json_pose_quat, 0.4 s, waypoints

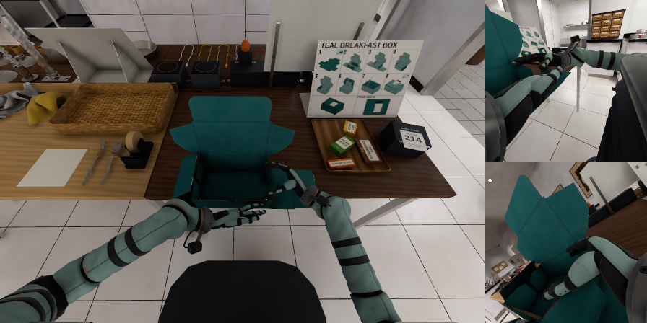R 411 -78 871, -1 100 -4, 100 1 9, 81, tips 13 -8 104, 18 87 105, 3 87 106. L 255 -10 826, -42 -56 -71, -70 70 -14, 25, tips 47 -87 63, 22 -117 86, 4 -131 81. Base. Head 0 47. Camera 138 0 1350, 57 0 -82, 0 -100 0
{"right": {"position": [0.411, -0.078, 0.871], "rotation": [0.469, -0.485, -0.534, -0.510], "gripper": 0.081, "thumb": [0.013, -0.008, 0.104], "index": [0.018, 0.087, 0.105], "middle": [0.003, 0.087, 0.106]}, "left": {"position": [0.255, -0.010, 0.826], "rotation": [0.322, 0.330, -0.863, 0.203], "gripper": 0.025, "thumb": [0.047, -0.087, 0.063], "index": [0.022, -0.117, 0.086], "middle": [0.004, -0.131, 0.081]}, "base": [0.000, 0.000, 0.000], "head": [0.000, 0.827]}

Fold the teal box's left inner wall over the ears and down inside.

{"right": {"position": [0.412, -0.078, 0.869], "gripper": 0.076, "thumb": [0.012, -0.005, 0.105], "index": [0.018, 0.083, 0.106], "middle": [0.004, 0.083, 0.106]}, "left": {"position": [0.242, 0.006, 0.830], "gripper": 0.024, "thumb": [0.046, -0.087, 0.063], "index": [0.023, -0.121, 0.082], "middle": [0.004, -0.129, 0.086]}}
